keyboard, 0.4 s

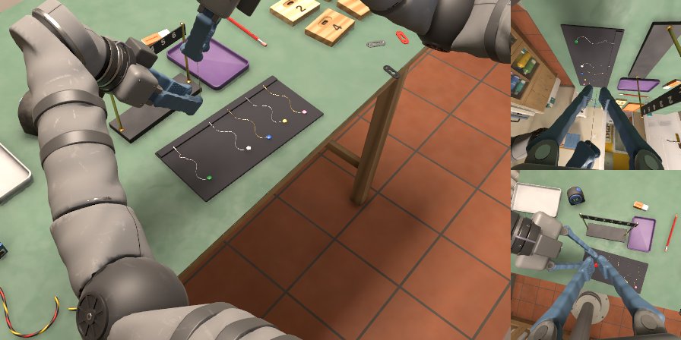R -80 515 604, -39 91 15, 37 0 93, 6. L -101 609 589, 52 76 38, -60 1 80, 14. Camera 748, 1 80 60, 100 -1 0

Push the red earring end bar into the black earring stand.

R> x6 L> d5 r1 w4
